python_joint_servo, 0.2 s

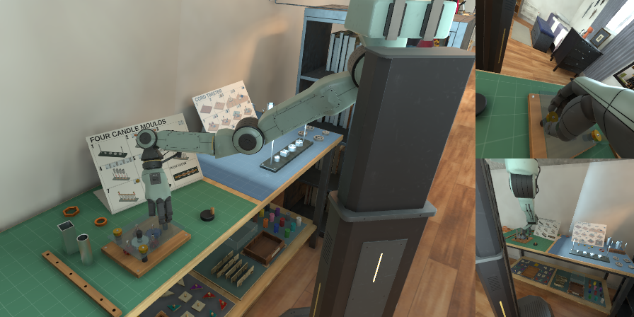R joints -74 49 40 34 -103 -112, 146 606 76, 0 0 -100, -99 -16 0, 21, tips 20 35 149, 31 76 150, 8 75 150, -13 49 79. Torso joints 730. Base. Camera -835 509 821, 87 -13 -47, -14 -99 3
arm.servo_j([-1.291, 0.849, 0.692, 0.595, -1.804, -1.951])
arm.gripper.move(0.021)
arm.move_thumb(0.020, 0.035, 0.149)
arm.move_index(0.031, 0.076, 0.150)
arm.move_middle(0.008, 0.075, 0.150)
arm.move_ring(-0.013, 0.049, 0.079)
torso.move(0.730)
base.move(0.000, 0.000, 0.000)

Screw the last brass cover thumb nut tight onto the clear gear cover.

arm.servo_j([-1.290, 0.832, 0.725, 0.601, -1.804, -1.920])
arm.gripper.move(0.005)
arm.move_thumb(0.020, 0.041, 0.148)
arm.move_index(0.031, 0.072, 0.150)
arm.move_middle(0.008, 0.073, 0.150)
